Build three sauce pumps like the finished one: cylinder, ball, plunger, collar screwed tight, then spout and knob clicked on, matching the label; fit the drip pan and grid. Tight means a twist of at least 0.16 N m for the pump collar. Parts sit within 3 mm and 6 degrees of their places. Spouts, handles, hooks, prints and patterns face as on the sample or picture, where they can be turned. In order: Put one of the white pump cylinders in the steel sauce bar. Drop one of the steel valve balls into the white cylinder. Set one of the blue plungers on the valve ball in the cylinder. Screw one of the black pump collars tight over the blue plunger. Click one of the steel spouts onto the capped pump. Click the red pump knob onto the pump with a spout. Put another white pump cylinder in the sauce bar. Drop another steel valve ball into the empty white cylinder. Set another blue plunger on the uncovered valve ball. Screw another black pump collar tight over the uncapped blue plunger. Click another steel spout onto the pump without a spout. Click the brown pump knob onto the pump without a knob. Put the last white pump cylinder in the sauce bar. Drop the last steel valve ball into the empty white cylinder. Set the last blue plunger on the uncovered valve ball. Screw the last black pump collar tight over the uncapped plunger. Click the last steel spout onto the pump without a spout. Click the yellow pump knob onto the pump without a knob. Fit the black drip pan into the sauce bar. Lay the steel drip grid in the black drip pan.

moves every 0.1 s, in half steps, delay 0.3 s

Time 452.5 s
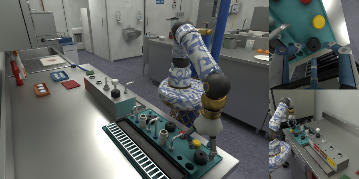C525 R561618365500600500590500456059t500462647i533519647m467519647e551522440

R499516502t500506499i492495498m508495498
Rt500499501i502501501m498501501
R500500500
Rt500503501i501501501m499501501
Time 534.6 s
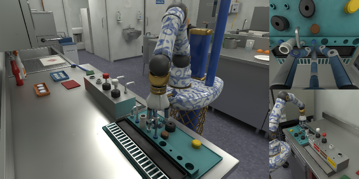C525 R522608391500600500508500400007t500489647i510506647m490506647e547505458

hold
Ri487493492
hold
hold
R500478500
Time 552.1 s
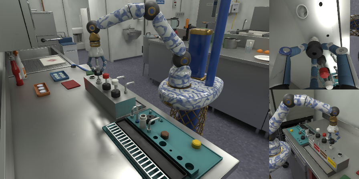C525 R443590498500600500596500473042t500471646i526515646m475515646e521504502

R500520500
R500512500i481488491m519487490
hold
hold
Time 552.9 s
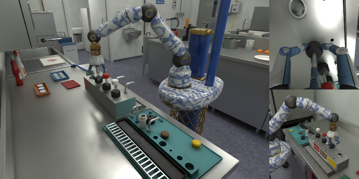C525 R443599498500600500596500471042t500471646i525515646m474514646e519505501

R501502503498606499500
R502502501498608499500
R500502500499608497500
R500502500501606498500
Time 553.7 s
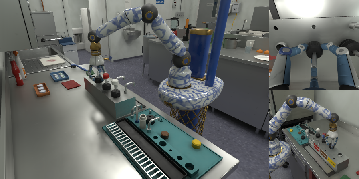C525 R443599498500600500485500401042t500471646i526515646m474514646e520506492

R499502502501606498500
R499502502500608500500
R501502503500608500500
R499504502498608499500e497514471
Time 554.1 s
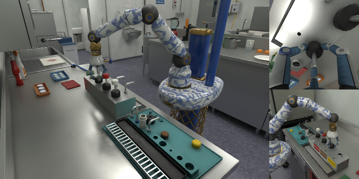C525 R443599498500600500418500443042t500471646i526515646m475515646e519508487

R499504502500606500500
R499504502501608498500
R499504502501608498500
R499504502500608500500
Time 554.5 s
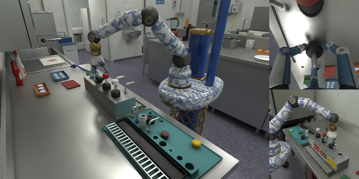C525 R443599498500600500402500519042t500471646i527514646m475515646e519510481

R501504503500608500500i480490492m517487492
R499504502501606498500e495522470
R499504504501606498500
R501504503501608498500
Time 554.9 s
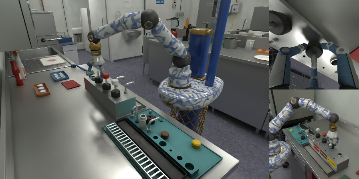C525 R443599498500600500446500584042t500471646i527514646m475514645e518513476

R500504504501608498500
R500504504501608498500e492526471
R500504504501608498500
R500504504501604498500
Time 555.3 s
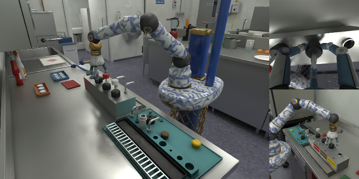C525 R443599498500600500523500597042t500470647i526514646m475513646e517518471

R500504504501588498500t500518493i483490493m520490492
R500504504501566498500t500513495i487492495m516492494
R499504504501536498500t500505499i496497499m506497499
Rt500499500i501500500m500499500
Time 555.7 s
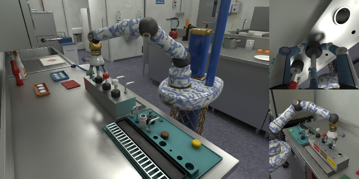C525 R443599498500600500584500554042t500470647i525514646m473512646e516522466

R500504504500502500500t500498500i501500500m499500500
Rt500498500i502501500m499500499
Rt500498500i503501500m499501499
R500502500t500497500i503502500m499502499
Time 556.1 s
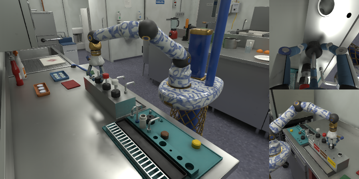C525 R443599498500600500594500533045t500469647i525515646m471513647e516523465

Rt500497500
Rt500498500
hold
R500498500500496500500i501501501m500501501
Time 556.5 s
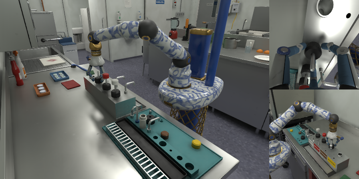C525 R443600498500600500595500533051t500466647i528516646m469515646e515523465

R500498500500474500500i502501501m500502501
R500500500500450500500e502494507
R500500500500424500500
R500500500499404502500
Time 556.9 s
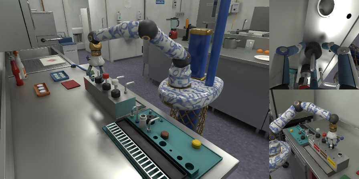C525 R443599498500600500592500540054t500464647i529517646m469516646e516523465

R500498500499394502500
R500498500499392502500e505480519
R500500500499392502500
R500500500501394503500
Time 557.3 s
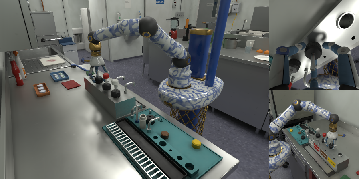C525 R443599498500600500547500588054t500464647i530517647m469517647e517519469

R502498501502394501500
R501498498500392500500
R498498499500394500500
R500500500499394502500
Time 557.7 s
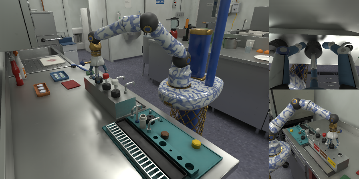C525 R443599498500600500469500595054t500464647i530517647m469517647e518514474

R500500500499392502500e504488523
R500498500499392502500
R501498498500392500500
R500498500500394500500
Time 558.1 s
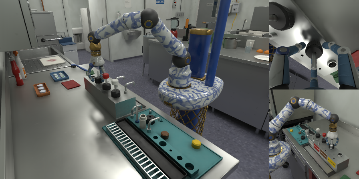C525 R443600498500600500410500544054t500464647i530517647m469517647e518511480

R500500500500394500500
R500500500499394502500
R500498500499392502500
R500498500502392501500
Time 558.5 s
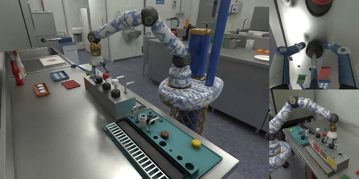C525 R443600498500600500406500466054t500464647i530517647m469517647e519509486

R500498500502394501500
R500500500500394500500e502494518
R502500501500394500500
R500500500499392502500
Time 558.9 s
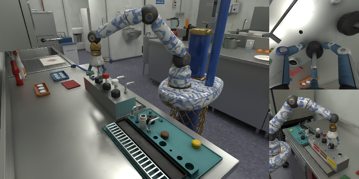C525 R443599498500600500459500409054t500464647i530517647m469517647e519507492

R500500500499394502500
R500498500502394501500
R500498500502394501500
R500498500500396500500
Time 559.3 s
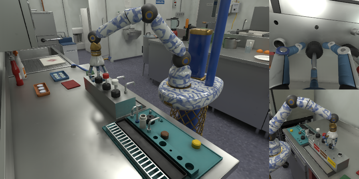C525 R443600498500600500537500407054t500464647i530517647m469517647e519506496

R500500500500414500500
R500500500500434500500t500503500i497499500m503499500
R500500500500464500500t500506500i495497500m505498500
hold
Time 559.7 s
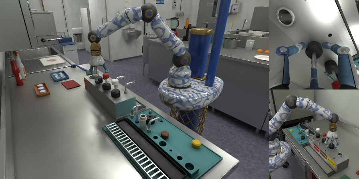C525 R443599498500600500590500456054t500464647i530517647m469517647e519505501

Rt500506500i495497500m505497500
Rt500503500i499500500m500499500
R500500500500500500500t500506498i492495497m508495497
Rt500512495i484491493m516491493
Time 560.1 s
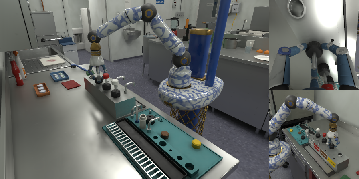C525 R443599498500600500596500472044t500470647i526515647m473516647e519505502

Rt500517493i478487490m522487490
Ri479488490
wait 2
R502498501500524500500m520488491
R502498501500552500500
R500500500500578500500e503502477
R500500500500596500500
R500500500500606500500
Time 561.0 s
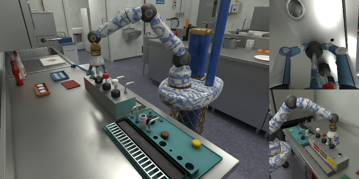C525 R443600498500600500592500460042t500471646i525514646m474515646e519505501

R500500500498606499500
R500500500498606499500
R500500500500606500500
R500500500501608498500
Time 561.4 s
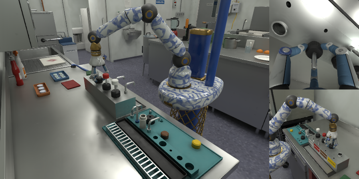C525 R443600498500600500542500409042t500471646i525514646m474515646e519506496

R499500502499608497500e497508471
R499500502500606500500
R499502502500606500500
R499502502500608500500
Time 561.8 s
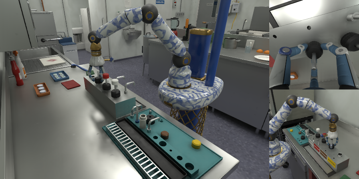C525 R443600498500600500465500406042t500471646i525514646m474515646e519507491

R499502502499608497500
R499502502499606497500
R499502502500606500500
R501502503500608500500e497514469
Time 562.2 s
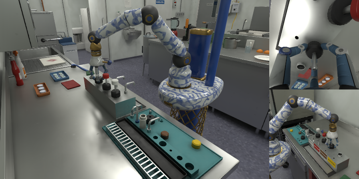C525 R443600498500600500408500460042t500471646i526514646m475516646e519509485

R500502504501608498500i478490491
R500502504501606498500
R500502504501608498500
R500502504500608500500
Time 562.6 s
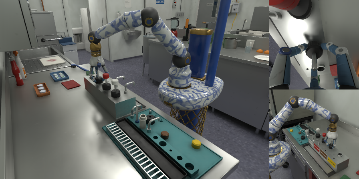C525 R443600498500600500408500538042t500471646i526514646m475515646e518511479

R500502504500606500500
R500502504499606497500e494522472
R500504504499608497500
R501504503501608498500
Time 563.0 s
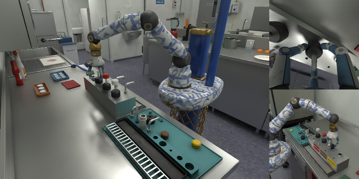C525 R443600498500600500463500593042t500471646i526514646m475515646e518515474

R503504503501608498500
R501504503501606498500
R500504504501604498500e494528478
R500504504501588498500
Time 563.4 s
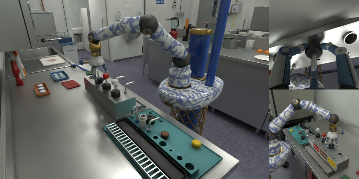C525 R443600498500600500541500591042t500470646i525513646m474514646e516519469

R501502503501564498500t500513496i485493494m515492494
R501502503498536499500t500504499i495497499m506497499
Rt500499500i501500500m501500500
Rt500498500i502500500m500501500
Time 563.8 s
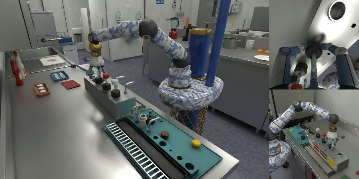C525 R443600498500600500590500544042t500470646i524514646m473514646e516524465

R501504503t500498500i502501500m499501500
Rt500498500i502501500
Rt500497500i503502500m498502500
R500500500
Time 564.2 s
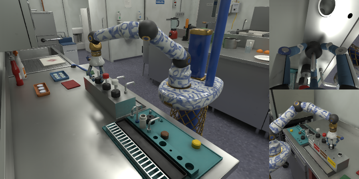C525 R443600498500600499594501534046t500468647i526515646m472515647e516524465

Rm498502499
Ri502501500m499501500
R500500500500496500500i502501500
R500500500500476500500
R500498500502450501500i501501500
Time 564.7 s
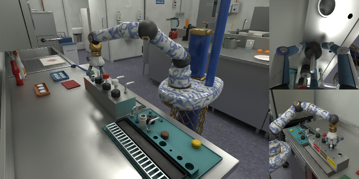C525 R443600498500600499594500534053t500465647i529516646m469517646e515524465

R500498500502424501500e503486510
R500500500500404500500
R500500500499394502500
R500500500499392502500
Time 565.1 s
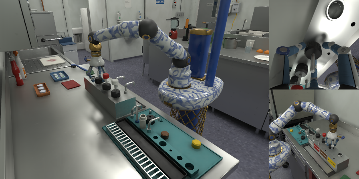C525 R443600498500600500577500564055t500465647i531517647m469517647e516522466

R502498501499394502500e505482521
R500498500500394500500
R500500500502394501500
R500498500499394502500
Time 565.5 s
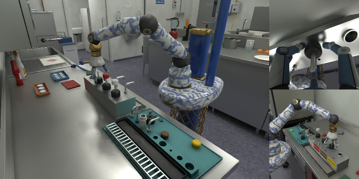C525 R443600498500600500507500600055t500465647i531518647m469517647e517517471

R500498500499392502500
R500498500499392502500
R501500498500394500500
R501500498500394500500
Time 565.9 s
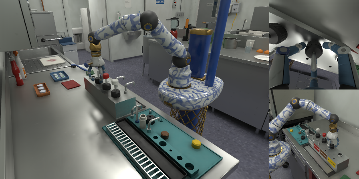C525 R443600498500600500434500575055t500465647i531518647m469517647e518513477

R500498500499394502500e503490520
R500498500499394502500
R500498500502394501500
R500500500502394501500
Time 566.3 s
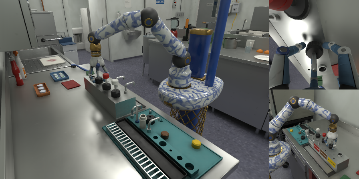C525 R443600498500600500400500505055t500465647i531518647m469517647e519510483

R500500500500392500500
R500498500500392500500
R500498500499394502500
R500498500499394502500
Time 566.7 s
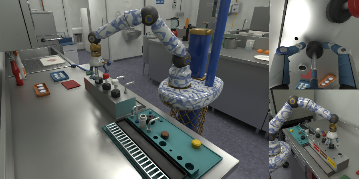C525 R443600498500600500427500431055t500465647i531518647m469517647e519508488

R500500500500394500500
R500500500502394501500
R501498498502394501500
R501498498500394500500e500498515
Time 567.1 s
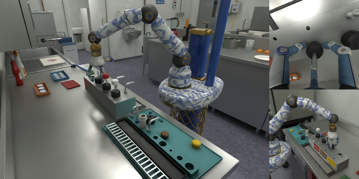C525 R443600498500600500498500400055t500465647i531518647m469517647e519506494

R500500500500394500500
R500500500500396500500
R500498500500414500500
R500500500499436502500t500503500i498499500m503499500
